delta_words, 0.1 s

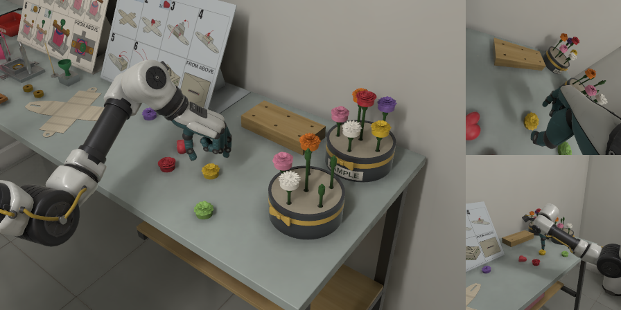R -86 666 872, 0 100 0, 100 0 6, 37, tips 15 11 125, 15 82 126, 6 43 74, -10 40 66, -22 39 59. Base. Camera 725, -3 61 79, 100 5 0

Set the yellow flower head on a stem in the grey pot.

R down 11 tipaway 0 close 5t500505500i500495500m500500500r500500500l500500500 B500500500
